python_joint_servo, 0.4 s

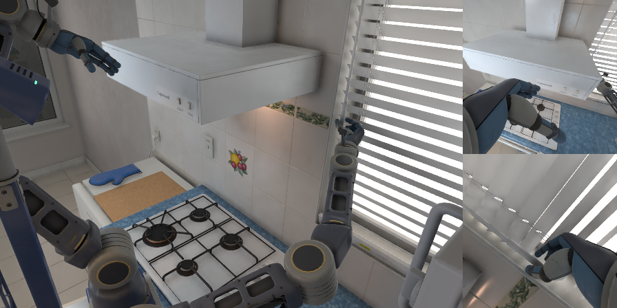R joints 21 73 94 60 10 -2 12, 941 98 649, 23 94 26, 97 -24 0, 11, tips 13 22 104, 13 56 105, 5 36 61, -8 34 55. L joints -7 -38 -29 67 3 100 47, 285 260 859, 48 -59 -65, -67 -73 17, 81, tips 13 10 103, 18 -89 104, 3 -89 105, -11 -90 102. Torso joints 769. Camera 151 -556 1041, 45 76 -47, 86 -50 1
right.servo_j([0.368, 1.277, 1.643, 1.042, 0.167, -0.040, 0.208])
right.gripper.move(0.011)
right.move_thumb(0.013, 0.022, 0.104)
right.move_index(0.013, 0.056, 0.105)
right.move_middle(0.005, 0.036, 0.061)
right.move_ring(-0.008, 0.034, 0.055)
left.servo_j([-0.124, -0.668, -0.500, 1.165, 0.059, 1.740, 0.817])
left.gripper.move(0.081)
left.move_thumb(0.013, 0.010, 0.103)
left.move_index(0.018, -0.089, 0.104)
left.move_middle(0.003, -0.089, 0.105)
left.move_ring(-0.011, -0.090, 0.102)
torso.move(0.769)

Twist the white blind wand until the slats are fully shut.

right.servo_j([0.364, 1.277, 1.639, 1.023, 0.170, -0.001, 0.211])
right.gripper.move(0.005)
right.move_thumb(0.013, 0.027, 0.104)
right.move_index(0.013, 0.052, 0.105)
right.move_ring(-0.008, 0.034, 0.056)
left.servo_j([-0.124, -0.669, -0.500, 1.165, 0.059, 1.741, 0.816])
